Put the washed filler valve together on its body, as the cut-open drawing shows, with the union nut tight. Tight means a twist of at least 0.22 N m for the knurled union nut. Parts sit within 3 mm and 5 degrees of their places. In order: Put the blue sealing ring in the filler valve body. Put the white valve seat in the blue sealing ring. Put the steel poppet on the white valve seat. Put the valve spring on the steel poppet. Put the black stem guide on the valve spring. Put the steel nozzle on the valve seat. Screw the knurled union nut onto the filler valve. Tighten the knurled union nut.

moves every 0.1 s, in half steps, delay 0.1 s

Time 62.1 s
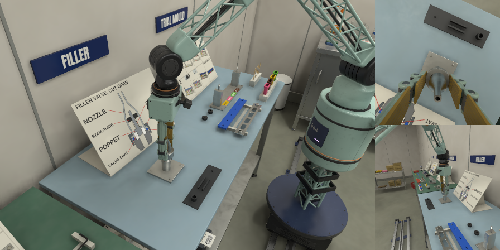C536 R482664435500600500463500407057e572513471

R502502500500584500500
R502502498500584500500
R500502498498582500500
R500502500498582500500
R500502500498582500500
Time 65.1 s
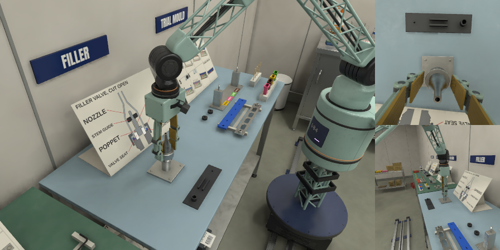C536 R482664435500600500456500410071e572513471

R500500500500418500500
R500500500500418500500
R500500500500418500500
R500500500500416500500
R500500500500416500500
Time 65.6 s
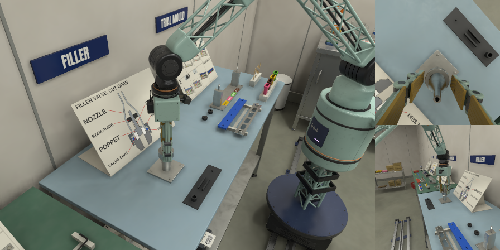C536 R482664435500600500531500405071e572513471

R500500500500418500500
R500500500500418500500
R500500500500418500500
R500500500500418500500
R500500500500418500500
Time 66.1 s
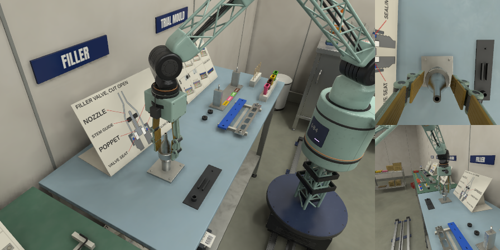C536 R482664435500600500589500454071e572513471

R500500500500418500500
R500500500500418500500
R500500500500418500500
R500500500500416500500
R500500500500416500500
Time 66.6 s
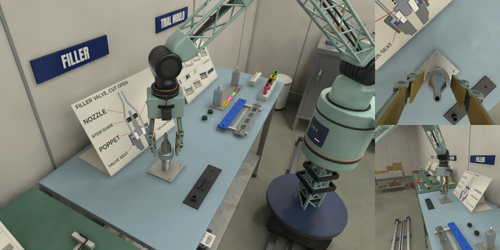C536 R482664435500600500596500528071e572513471

R500502500500418500500
R500500500500418500500
R500500500500418500500
R500500500500418500500
R500500500498420500483
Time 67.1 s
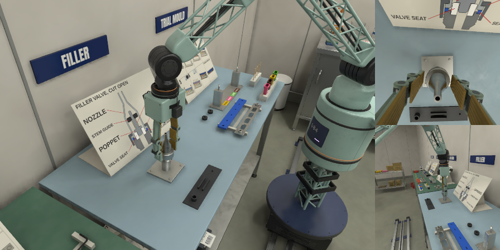C536 R482664435500600500555500583071e572513471

R500500500498442500500
R500500502500470500500
R500500500500490500500
hold
hold
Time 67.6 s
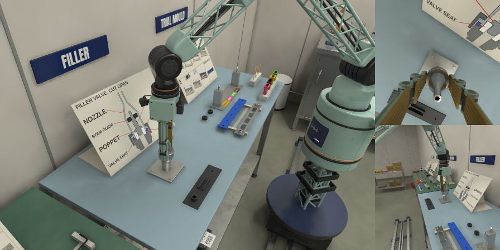C536 R482664435500600500514500599058e572513472

R500500500500500500494
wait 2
R500500500500524500500
R500500500500550500500
R500500500500568500500
R500500500500578500500
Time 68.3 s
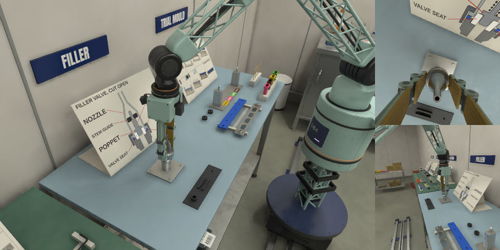C536 R482664435500600500544500590057e572513472

R500500500500582500500
R500500500500582500500
R500500500500582500500
R500500500500582500500
R500500500500582500500
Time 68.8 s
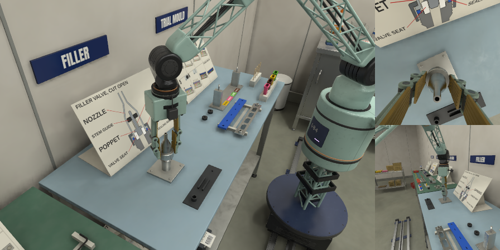C536 R482665435500600500591500541057e572513472

R500500500500582500500
R500500500500582500500
R500500500500582500500
R500500500500582500500
R500500500500582500500
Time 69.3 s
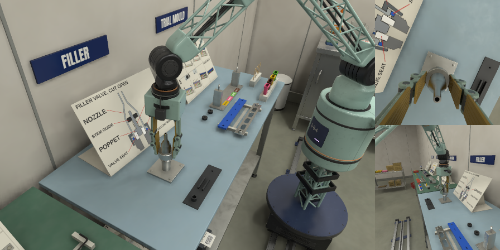C536 R482665435500600500594500467057e572513471

R500500500500582500500
R500500500500582500500
R500500500500582500500
R502500500500582500500
R502500500500582500500
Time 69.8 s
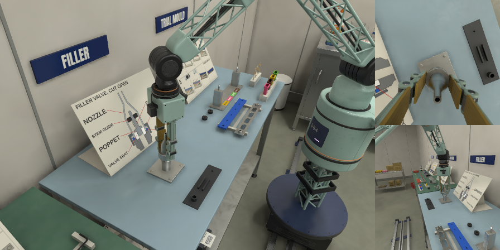C536 R482665435500600500545500411057e572513471

R502500500500582498500
R502500500500582498500
R502500500500582500500
R502500500500582500500
R502500500500582500500
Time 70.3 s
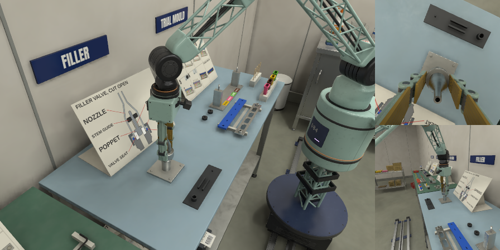C536 R482665435500600500463500407057e572513471

R502500500498582498500
R502500500498582498500
R502500500500582500500
R502500498500582500500
R502500498500582500500
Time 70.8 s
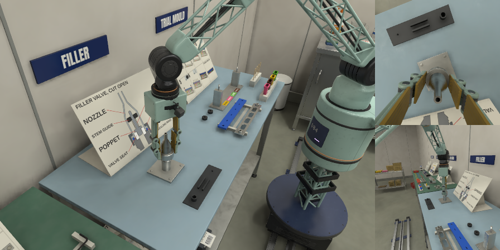C536 R482665435500600501412500452057e572513471

R500500498498582500500
R500500498498582500500
R500500500498582500500
R500500498498582500500
R500500498500582500500
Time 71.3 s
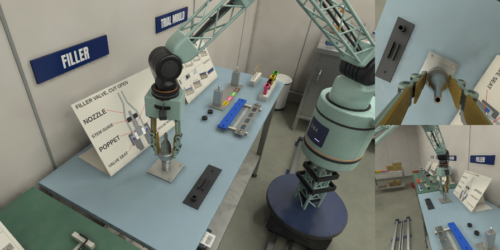C536 R482665435500600500406500533057e572513471

R500500498500582500500
R500500498498576500500
R500500498498556500500
R500500498500534500513
R500500498500510500500
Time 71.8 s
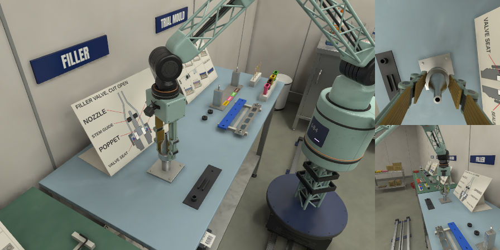C536 R482665435500600500438500578057e572513471

R500500498500486500500
R500500500500452500500
R500500500500428500500
R500500500498418500500
R500500500498418500500
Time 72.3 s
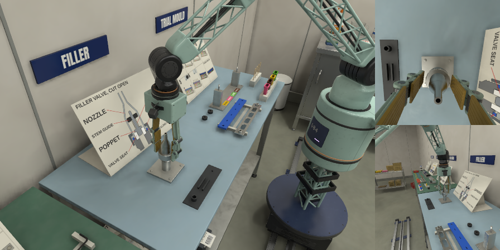C536 R482665435500600500411500546071e572514471

R500500502500418500500
R500500500500420500500
R500500498500420500500
R500500500500420500500
R500500500500418500500
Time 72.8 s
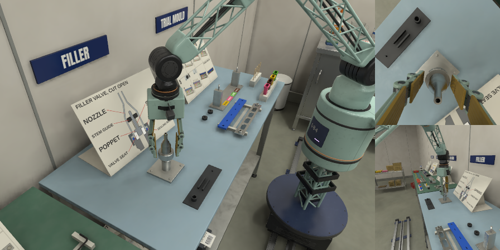C536 R482665435500600500404500472071e572514471

R500500500500418500500
R500500500500420500500
R500500500500420500500
R500500500500418500500
R500500500500418500500
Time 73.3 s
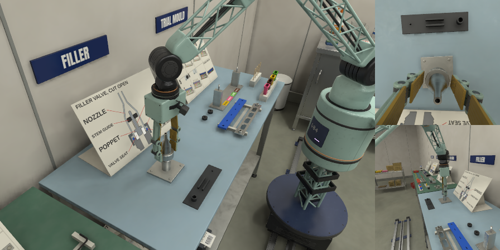C536 R482665435500600500443500418071e572514471

R500500500500420500500
R500500500500420500500
R500500500500420500500
R500500500500420500500
R500500500500420500500
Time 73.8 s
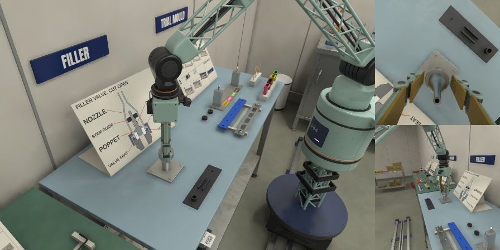C536 R482665435500600500515500401071e572514471

R500500500500418500500
R500500500500418500500
R500500500500420500500
R500500500500420500500
R500500500500420500500
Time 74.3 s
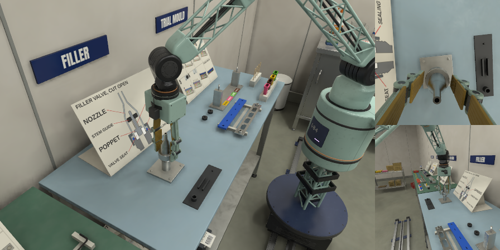C536 R482665435500600500579500438071e572514471

R500500500500418500500
R500500500500418500500
R500500500500420500500
R500500500500420500500
R500500500500420500500
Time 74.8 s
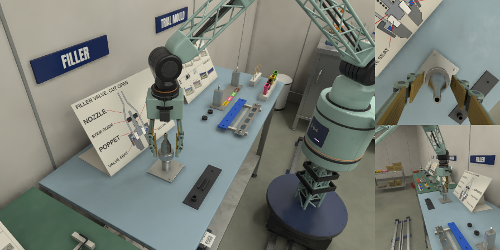C536 R482665435500600500599500517071e572514471

R500500500498420500500
R500500502498424500483
R500500502500448500500
R500500500500476500500
R500500500500492500500
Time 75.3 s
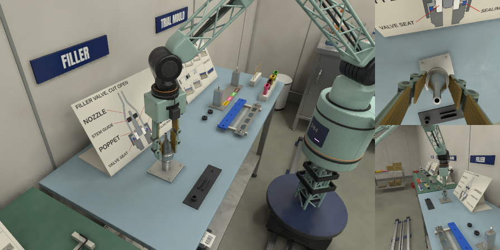C536 R482665435500600500575500566058e572514471

hold
R500500500500500500494
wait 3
R500500500500526500500
R500500500500552500500
R500500500500568500500
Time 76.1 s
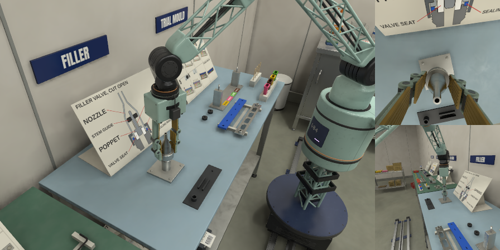C536 R482665435500600500582500557058e572514471

R500500500500576500500
R500500500500580500500
R500500500500582500500
R500500500500582500500
R500500500500582500500
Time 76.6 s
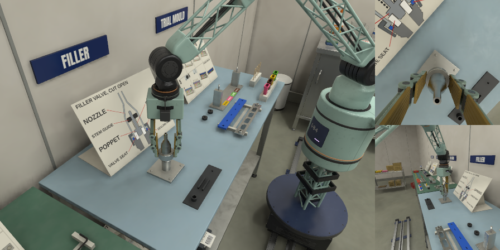C536 R482666435500600500599500488058e572513471

R500500500500582500500
R500500500500580500500
R500500500500580500500
R500500500500582500500
R500500500500582500500
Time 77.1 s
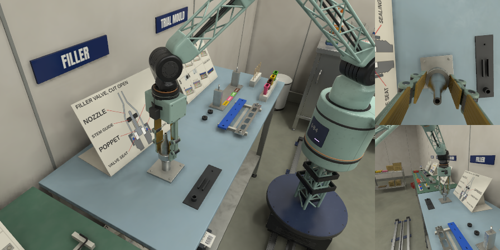C536 R482666435500600500564500423058e572514471

R500500500500582500500
R500500500500582500500
R500500500500582500500
R500500500500580500500
R500500500500580500500
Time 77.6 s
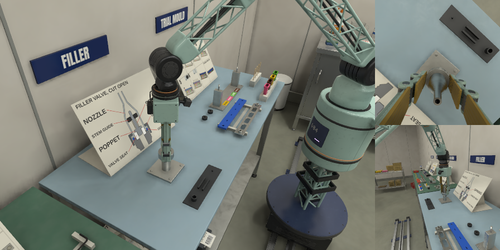C536 R482666435500600500500500400058e572514471

R500500500500582500500
R500500500500582500500
R500500500500582500500
R500500500500582500500
R500500500500582500500
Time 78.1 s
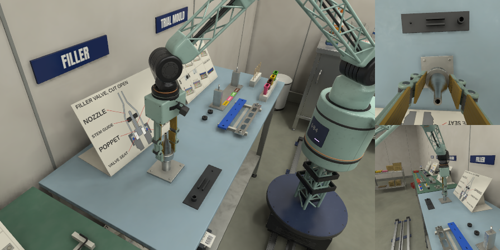C536 R482666435500600500427500432058e572514471

R500500500500492500500
hold
hold
hold
hold
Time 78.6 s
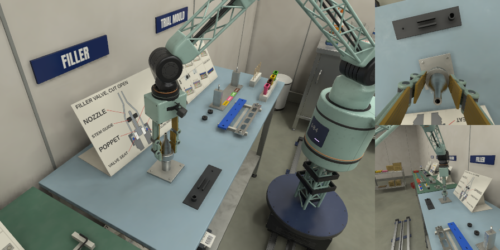C536 R482666435500600500425500433058e572514471

R502500500500526500490
R502500500500550500500
R502500500500562500500
R502500500500562500500
R502500500500552500500
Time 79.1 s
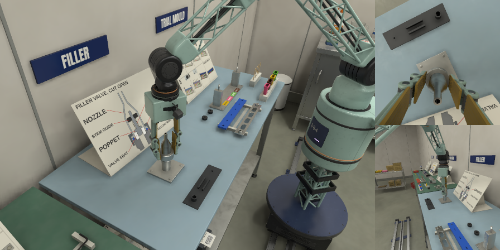C536 R482666435500600500407500462058e572514471

R500502500500540500500
R500502502498524502500
hold
R500500500500504498500
hold
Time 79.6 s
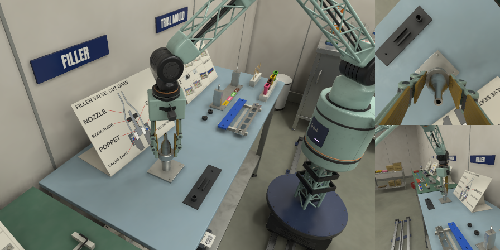C536 R482666435499600500401499483058e572513471

hold
R500498500502504498532
R500496500502504498533
R500484500
R500470502500502500525
R500444502
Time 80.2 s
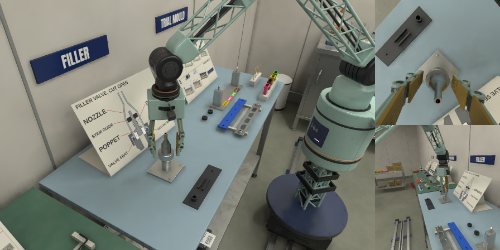C536 R482664435500600501401500485090e573512471

R500422500500500500503
R500404500
R502402500500500498503
R504402501
R511404505500500498505
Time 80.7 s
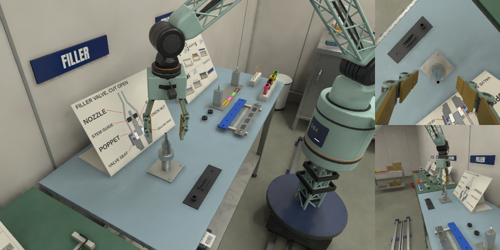C536 R482642435499600500401499485100e581501475

R530410512
R547422518502500498504
R553442521
R549458518
R534476514
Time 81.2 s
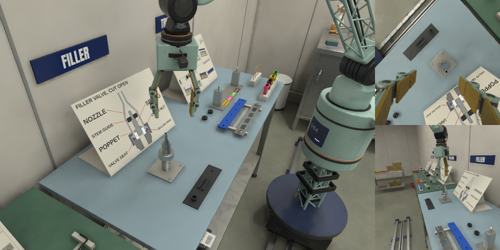C536 R492621439498600500401498485109e594487480

R521486509
R511496505
hold
hold
hold
